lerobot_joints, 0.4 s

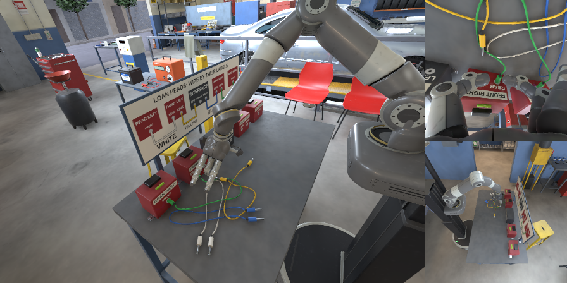R joints 16 48 41 108 -73 35 -39, 633 177 100, 26 9 -96, -13 99 6, 24, tips 0 -25 158, 30 125 157, 0 23 161, -30 125 157. Torso joints 866. Base. Camera 286 685 679, 44 -69 -58, -87 -49 -8
{"j1.pos": 15.6, "j2.pos": 48.3, "j3.pos": 41.2, "j4.pos": 107.6, "j5.pos": -73.5, "j6.pos": 35.1, "j7.pos": -39.1, "grip.pos": 16, "thumb_x.pos": 0.0, "thumb_y.pos": -24.8, "thumb_z.pos": 158.0, "index_x.pos": 30.3, "index_y.pos": 124.6, "index_z.pos": 156.9, "middle_x.pos": 0.0, "middle_y.pos": 22.7, "middle_z.pos": 160.5, "ring_x.pos": -30.3, "ring_y.pos": 124.9, "ring_z.pos": 156.8, "t1.pos": 866.3, "forward.pos": 0.0, "left.pos": 0.0, "turn_left.pos": 0.0}

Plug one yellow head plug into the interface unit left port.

{"j1.pos": 22.7, "j2.pos": 54.2, "j3.pos": 45.5, "j4.pos": 105.7, "j5.pos": -65.5, "j6.pos": 45.5, "j7.pos": -63.5, "grip.pos": 16, "thumb_x.pos": 0.0, "thumb_y.pos": -24.7, "thumb_z.pos": 158.1, "index_x.pos": 30.3, "index_y.pos": 124.8, "index_z.pos": 156.6, "middle_x.pos": 0.0, "middle_y.pos": 22.5, "middle_z.pos": 160.6, "ring_x.pos": -30.3, "ring_y.pos": 124.9, "ring_z.pos": 157.1, "t1.pos": 866.3, "forward.pos": 0.2, "left.pos": 0.0, "turn_left.pos": 0.0}
